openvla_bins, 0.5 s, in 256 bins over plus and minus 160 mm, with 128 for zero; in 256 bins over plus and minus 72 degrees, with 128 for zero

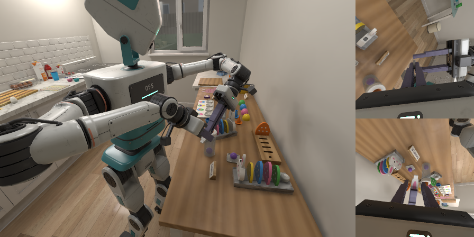R 104 64 641, 55 38 74, -67 -34 66, 44. L 123 43 650, -50 86 -7, -55 -38 -74, 7. Base. Camera 591, -4 -88 -48

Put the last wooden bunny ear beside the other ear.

104 112 96 128 128 128 88 164 114 122 131 157 115 0 128 128 128
